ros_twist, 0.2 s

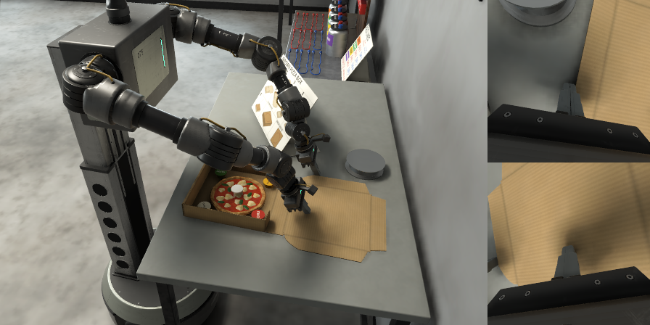R 656 -35 18, 45 21 -87, 0 -97 -24, 0. L 668 181 15, 44 0 -90, 0 -100 0, 0. Base. Camera 699 -1052 1022, -20 76 -62, 97 25 0

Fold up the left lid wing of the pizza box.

right_twist: {linear: {x: 0.000, y: -0.003, z: 0.000}, angular: {x: 0.00, y: 0.00, z: 0.00}}
right_gripper: {position: 0.000}
left_twist: {linear: {x: 0.001, y: -0.041, z: 0.045}, angular: {x: 0.00, y: 0.00, z: 0.00}}
left_gripper: {position: 0.005}
cmd_vel: {linear: {x: 0.000, y: 0.000}, angular: {z: 0.00}}
